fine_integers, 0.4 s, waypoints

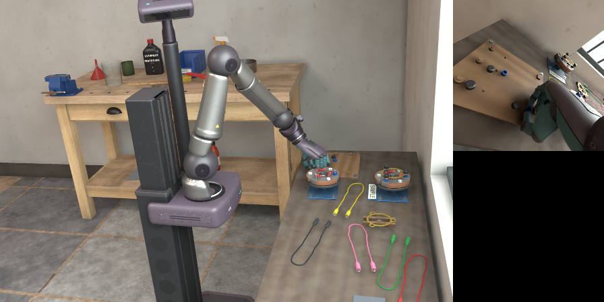R 404 242 4, 0 0 -100, 99 -15 0, 4, tips 18 32 106, 18 59 108, 6 44 74, -10 40 66, -21 39 59. Base. Camera 662 -1427 829, -31 87 -39, 95 29 -10
40434,24240,394,23831,20466,53,445,1754,3197,10609,1822,5922,10759,639,4362,7382,-988,4012,6585,-2141,3935,5944,0,0,0

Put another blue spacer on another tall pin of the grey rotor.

40470,24232,398,23828,20464,49,41,1813,3928,10351,1959,5198,10530,645,4367,6852,-985,4008,6056,-2038,4040,5525,-3,3,1
